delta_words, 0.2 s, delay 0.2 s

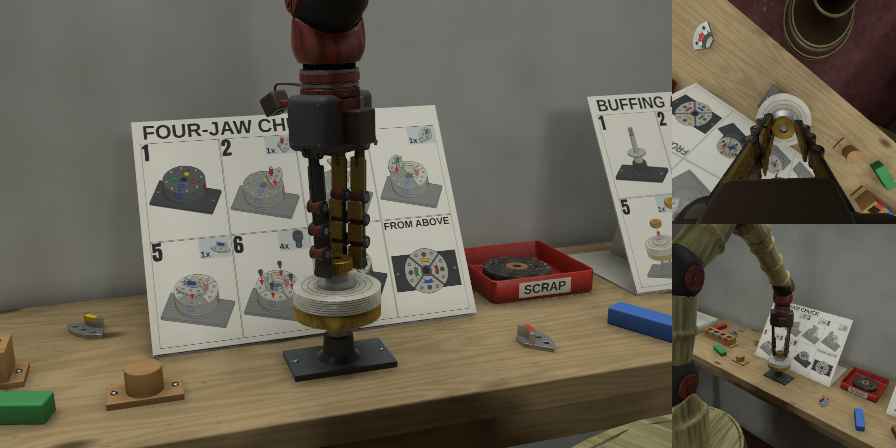R -7 249 793, 1 100 0, -58 0 -82, 34. Camera 381, -1 26 97, 100 3 0

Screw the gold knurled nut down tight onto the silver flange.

R left 1 up 1 away 2 cw 13 close 10
